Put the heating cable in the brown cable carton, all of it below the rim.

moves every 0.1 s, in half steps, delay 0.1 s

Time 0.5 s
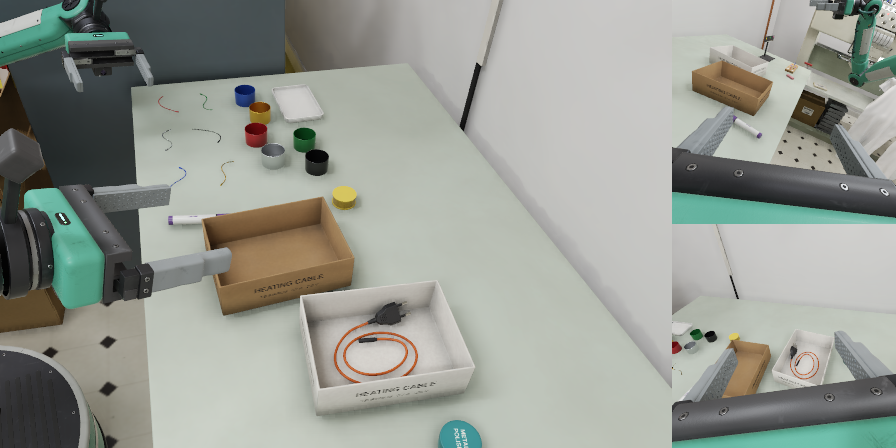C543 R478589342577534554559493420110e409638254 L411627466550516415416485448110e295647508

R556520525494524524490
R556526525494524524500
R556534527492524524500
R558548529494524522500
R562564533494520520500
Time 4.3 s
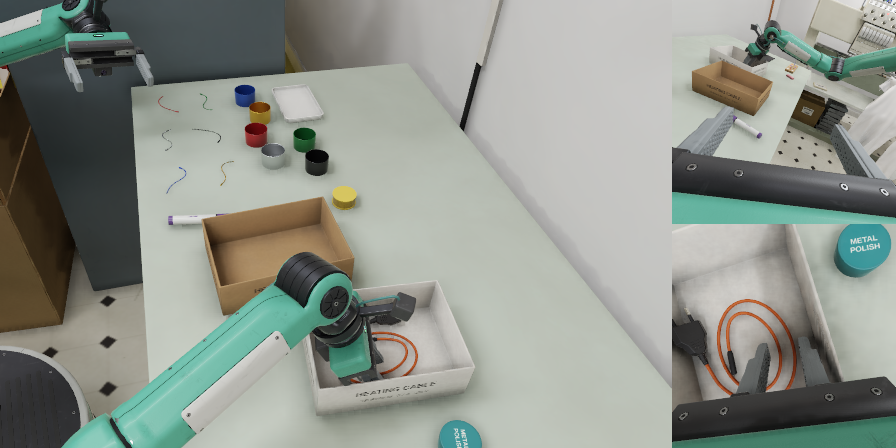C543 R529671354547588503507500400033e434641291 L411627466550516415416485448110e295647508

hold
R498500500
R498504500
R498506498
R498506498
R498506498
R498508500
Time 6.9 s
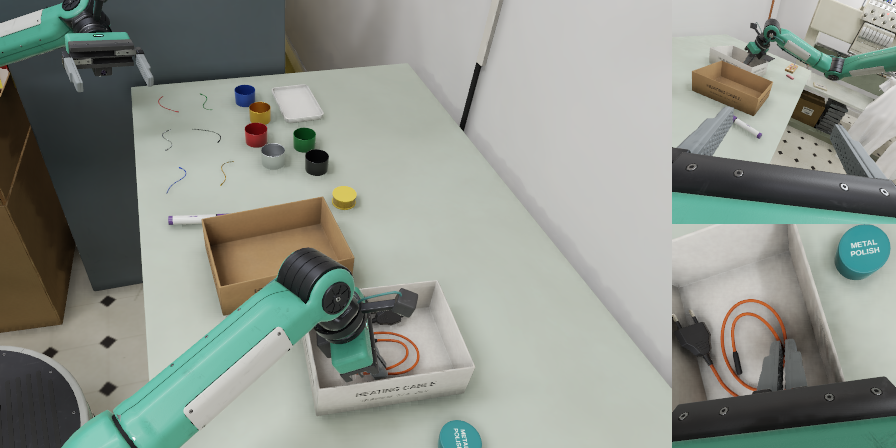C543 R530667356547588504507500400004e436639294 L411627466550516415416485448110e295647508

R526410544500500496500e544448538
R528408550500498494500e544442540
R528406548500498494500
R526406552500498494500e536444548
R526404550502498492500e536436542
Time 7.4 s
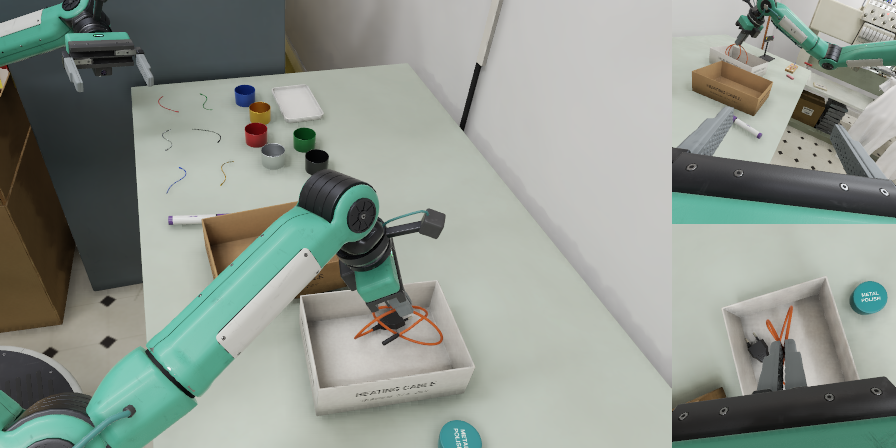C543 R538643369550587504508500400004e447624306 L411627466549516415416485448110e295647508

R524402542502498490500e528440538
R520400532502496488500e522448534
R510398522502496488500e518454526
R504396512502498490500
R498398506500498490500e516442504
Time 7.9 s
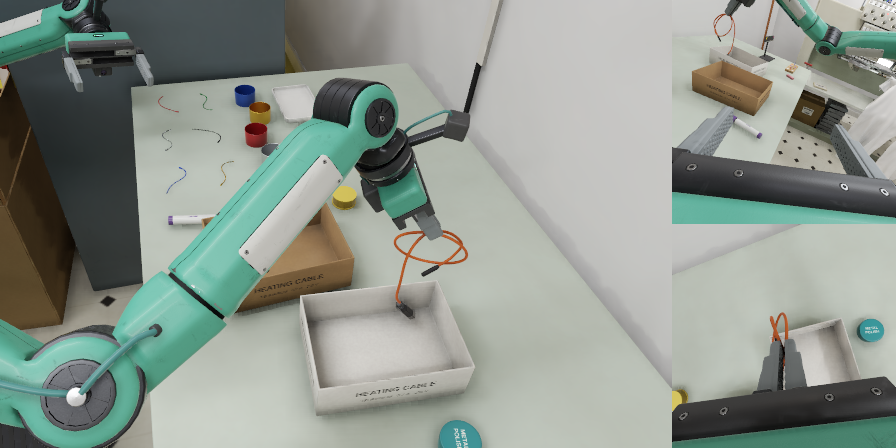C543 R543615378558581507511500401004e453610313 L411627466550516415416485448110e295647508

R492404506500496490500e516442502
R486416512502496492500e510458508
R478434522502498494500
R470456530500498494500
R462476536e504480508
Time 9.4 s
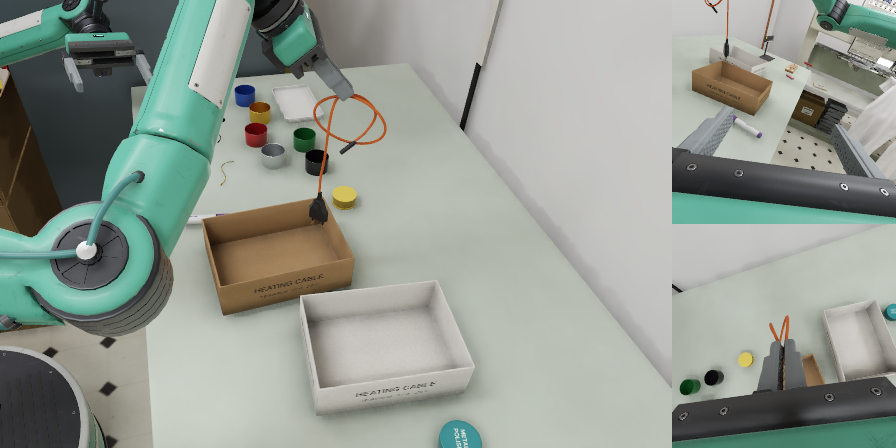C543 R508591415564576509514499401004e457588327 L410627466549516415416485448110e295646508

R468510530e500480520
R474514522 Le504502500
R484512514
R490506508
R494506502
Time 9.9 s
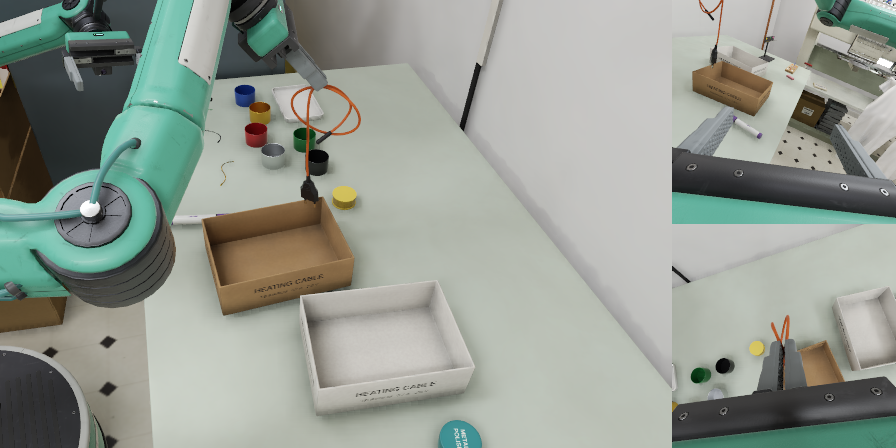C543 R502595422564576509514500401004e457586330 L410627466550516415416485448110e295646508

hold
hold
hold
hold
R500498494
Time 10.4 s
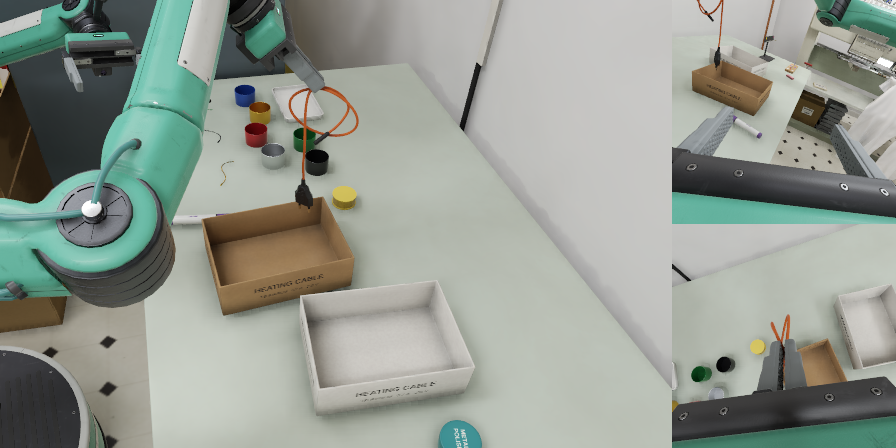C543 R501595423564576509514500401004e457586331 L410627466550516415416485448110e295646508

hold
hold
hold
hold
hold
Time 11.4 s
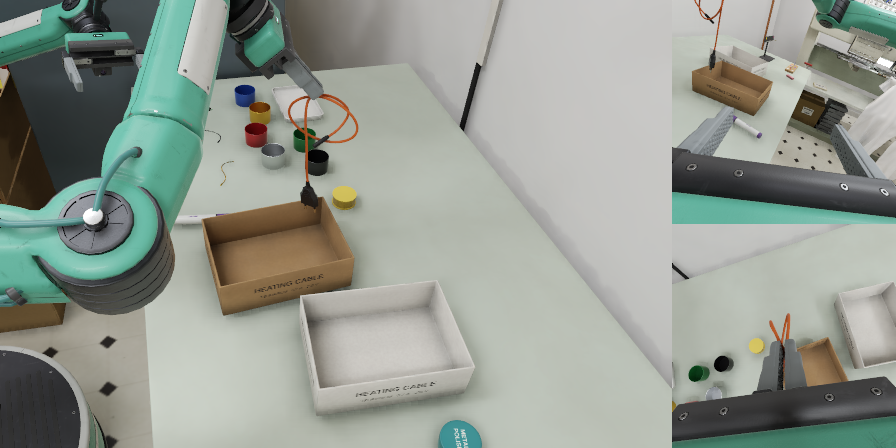C543 R501601423564576509514500401004e457590329 L410627466550516415416485448110e295646508

R486574500
R480576496
R472574490
R468570482
R468572478
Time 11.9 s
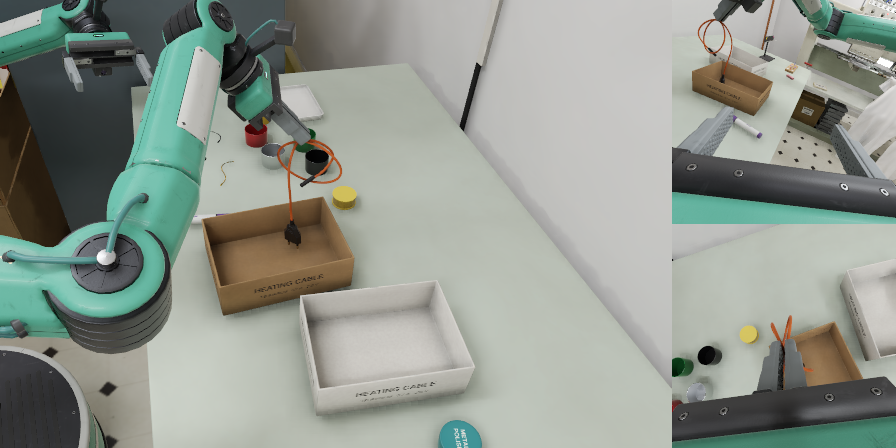C543 R496622422564576509514500401004e455601325 L410627466550516415416485448110e295646508

R470576478500500502500
R478582474500500504500
R484580472500500504500
R490576470500500504500
R494564470500498504500
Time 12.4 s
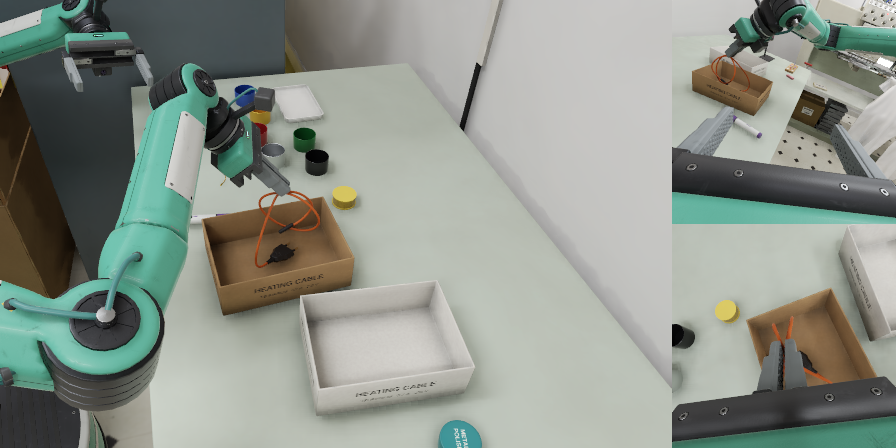C543 R490644416563578509514500401004e453613317 L410627466550516415416485448110e295646508

R498558468
R500556466500500504500
R502554466
R502552464498500502500
R502550466498500504500
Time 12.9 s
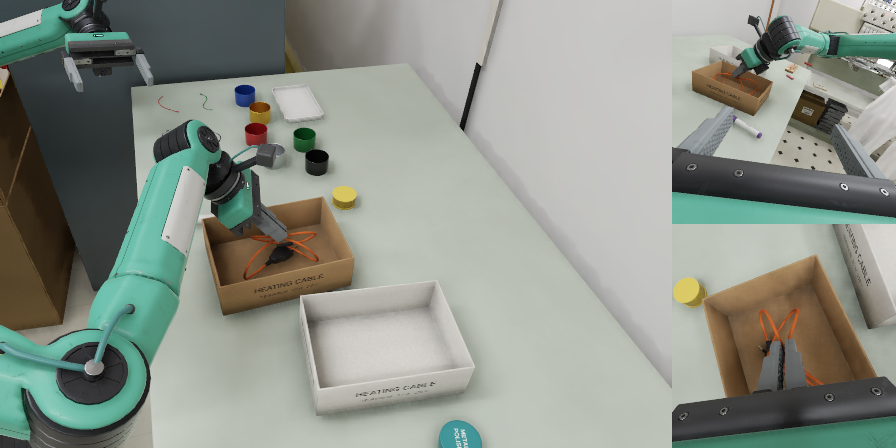C543 R490660407560579509514500401004e450619308 L410627466550516415416485448110e295646508

R504546468
R502536476500500502500
R500522482
R498510490
hold
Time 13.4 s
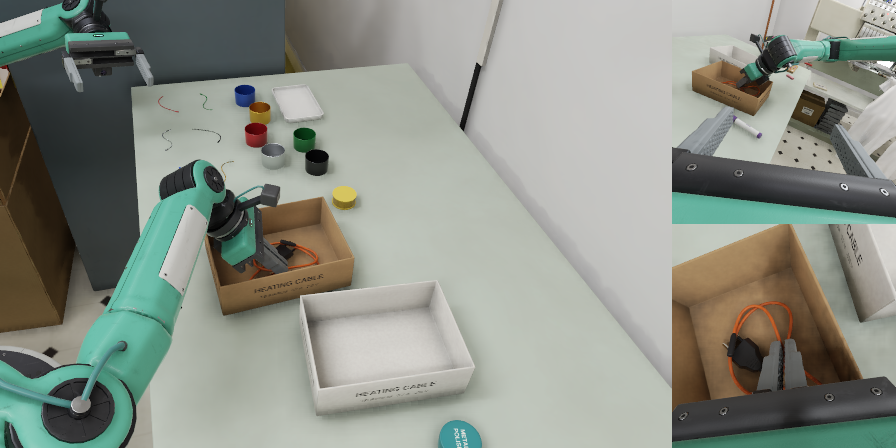C543 R491671401559581508514500401004e448622303 L410627466550516415416485448110e295646508

hold
hold
hold
R500498500
hold
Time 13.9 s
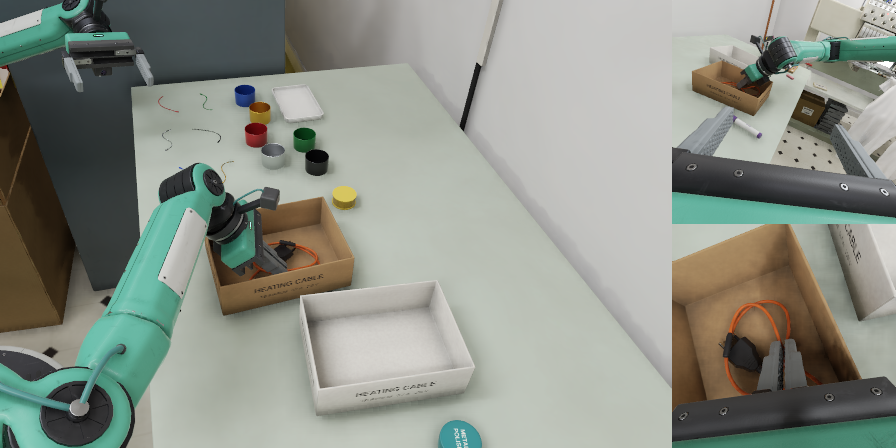C543 R491671401558581508514500401004e448622303 L410627466550516415416485448110e295647508

hold
R498498500
hold
hold
hold
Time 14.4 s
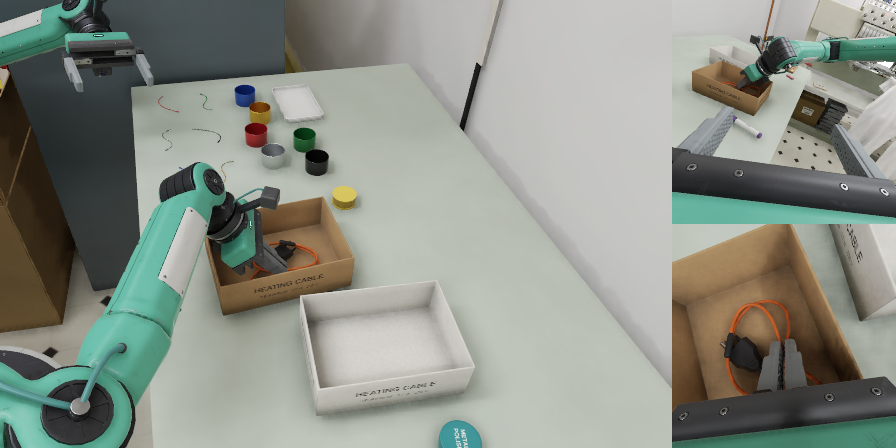C543 R491671401558581508514500401004e448622304 L410627466550516415416485448110e295647508

hold
hold
hold
hold
R500498498500500500522
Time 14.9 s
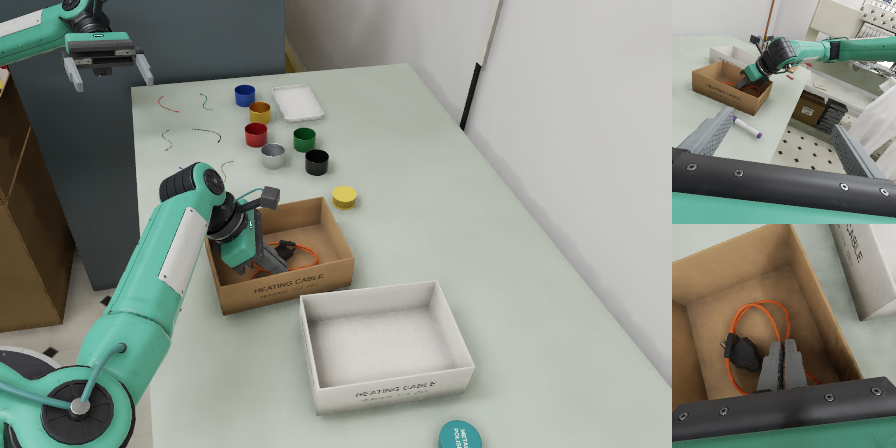C543 R491671401558581508514500401004e448622304 L410627466550516415416485448110e295647508

hold
hold
hold
hold
R498484500
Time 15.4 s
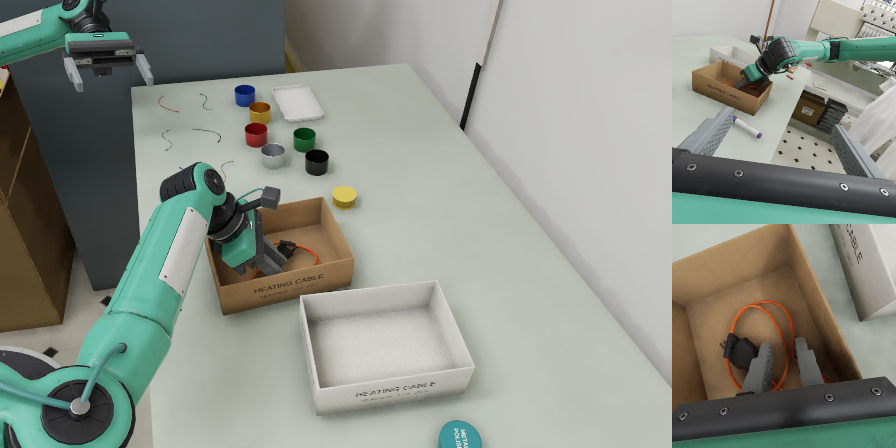C543 R491671401558581508514500401026e448622304 L410627466550516415416485448110e295646508

R498466500
R498444502502500498500
R494428504502500496500
R484416506
R472410508500500496540
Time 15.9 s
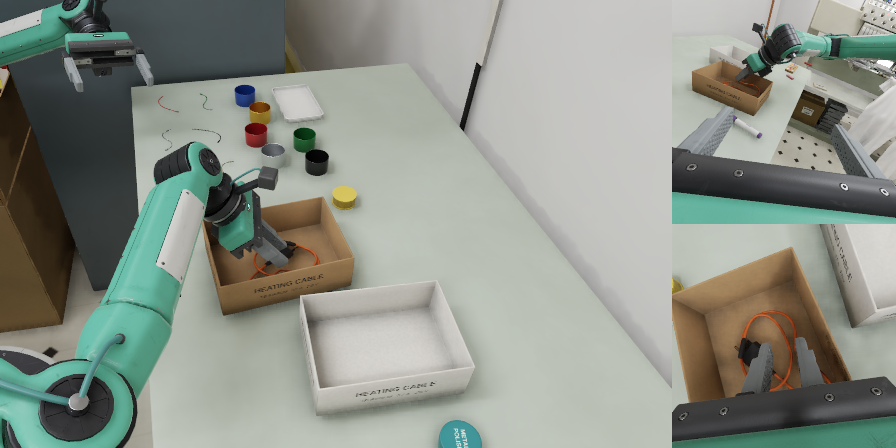C543 R490657402560580509514500401026e450617304 L411627466549516415416485448110e295647508

R464416510500500496540
R458430510500500498540e512472518
R462446508500500498540
R470460504500500498534
R482476502
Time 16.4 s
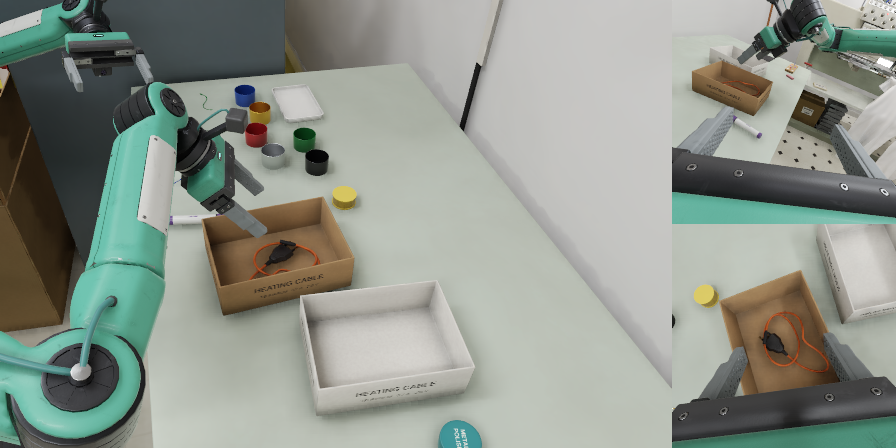C543 R480639404562578509515500401107e453611308 L410627466549516415416485448110e295647508

hold
hold
hold
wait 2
R498500498
hold
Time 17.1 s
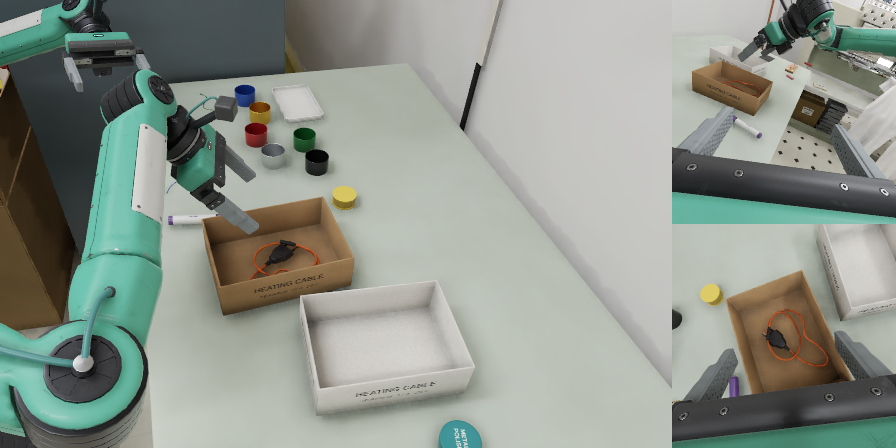C543 R479637405562578509515500401110e453610308 L410627466550516415416485448110e295647508

hold
hold
hold
hold
hold
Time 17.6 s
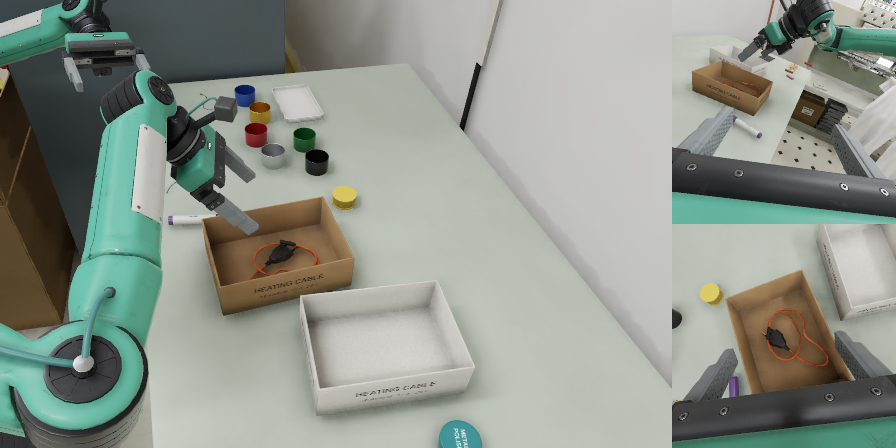C543 R478637405562578509515500401110e453610308 L410627466550516415416485448110e295647508

hold
hold
hold
hold
hold
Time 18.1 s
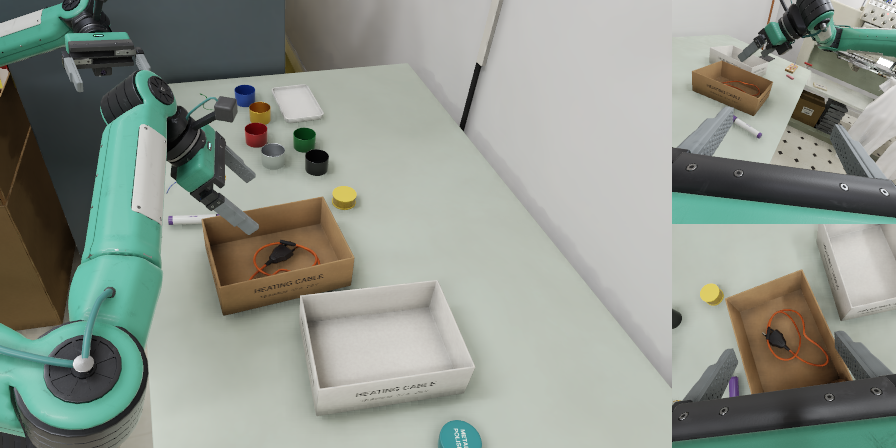C543 R478637405562578509515500401110e453610308 L410627466550516415416485448110e295647508

done
